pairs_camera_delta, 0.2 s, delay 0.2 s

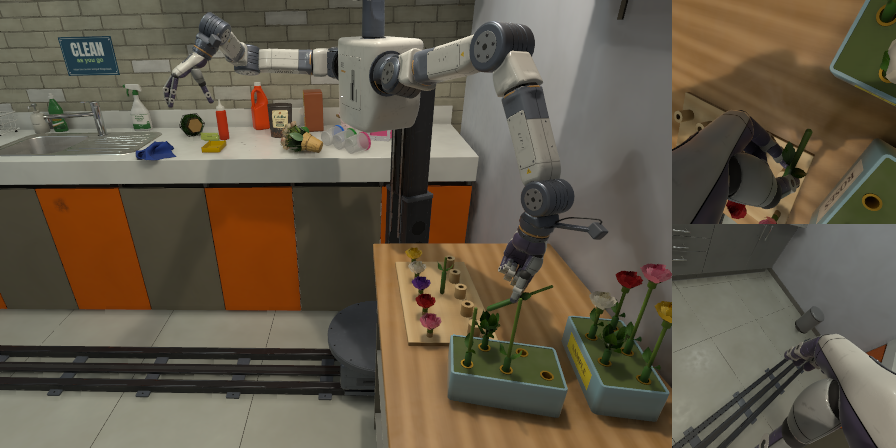R -441 -372 1275, 2 89 45, -92 19 -33, 96, tips 15 -12 123, 21 106 124, 4 106 125, -13 107 122, -28 104 102. L 380 153 891, -41 91 -3, -40 -20 -89, 0, tips 15 -36 125, 16 -58 126, 7 -45 65, -10 -42 59, -21 -41 53. Camera 670, -2 -89 -45

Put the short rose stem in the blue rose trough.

R: position x=+0 y=+0 z=+0 rotation rx=+0.0 ry=+0.1 rz=+0.0 | L: position x=+25 y=-3 z=-27 rotation rx=-8.1 ry=+15.6 rz=-2.8 grip=-1 thumb thumb_x=+1 thumb_y=-9 thumb_z=-2 index index_x=+1 index_y=+9 index_z=-3 middle middle_x=+0 middle_y=+0 middle_z=+0 ring ring_x=+0 ring_y=+0 ring_z=+0 little little_x=+0 little_y=+0 little_z=-1
